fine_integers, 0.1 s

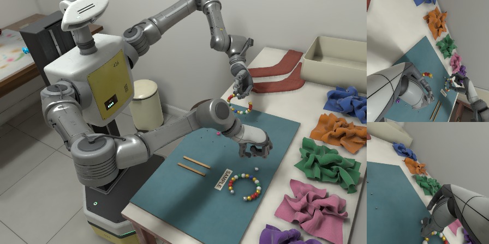R 735 -74 66, 8 1 -100, 92 38 8, 10, tips 17 32 122, 18 70 123, 7 47 80, -11 44 71. L 604 138 139, 1 -100 -7, -58 -6 81, 1, tips 17 -38 134, 17 -63 135, 7 -49 68, -11 -47 60. Camera 888 -717 786, -41 64 -65, 89 45 -11
73470,-7400,6562,17105,25577,889,1034,1660,3185,12213,1793,6970,12336,681,4709,8010,-1060,4369,7142,60376,13772,13874,15840,-5033,4795,137,1659,-3847,13382,1704,-6295,13519,709,-4913,6753,-1115,-4690,6039

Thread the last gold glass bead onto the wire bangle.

74568,-8583,5815,18260,25281,258,1076,1673,3177,12212,1759,6941,12327,676,4728,8041,-1059,4369,7151,60385,13790,13851,15841,-5037,4784,0,2361,-5272,12901,1996,-4622,12843,703,-4920,6754,-1114,-4698,6041
